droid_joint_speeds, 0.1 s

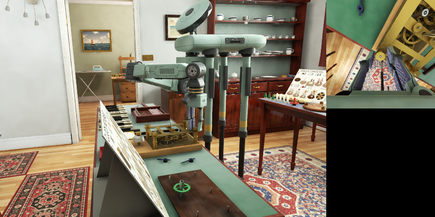R joints -23 106 -83 109 -73 91 100, 311 451 109, 0 0 -100, 54 -84 0, 33. Torso joints 617. Base. Camera 694 1397 415, -24 -95 -22, -97 25 -2

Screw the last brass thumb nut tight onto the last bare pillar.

[-0.05, -0.32, 0.18, 0.02, -0.23, 0.28, -2.21, 0.73, 0.010, 0.000, 0.000, 0.00]
